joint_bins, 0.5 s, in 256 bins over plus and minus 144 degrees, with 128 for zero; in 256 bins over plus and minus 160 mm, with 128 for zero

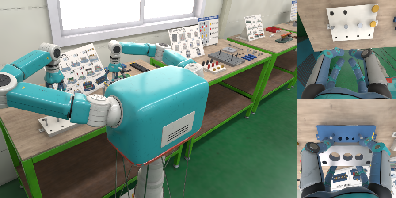R joints 86 35 -64 92 91 -98 29, 462 -80 150, 0 0 -100, 71 71 0, 75, tips 0 -46 123, 46 0 123, 0 43 123, -43 0 123. L joints 88 77 -66 116 -73 95 9, 402 292 215, 1 0 -100, 65 -76 0, 19, tips 0 16 123, 16 0 123, 0 -16 123, -16 0 123. Torso joints 431. Base. Camera -568 603 801, 62 -58 -53, -65 -75 7

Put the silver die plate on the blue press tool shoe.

125 127 125 128 125 132 128 122 128 128 128 128 128 128 128 128 128 128 128 128 128 128 128 128 128 128 128 37 128 128 128 128 128 128 128 128 128 128 128 128 125 128 128 128
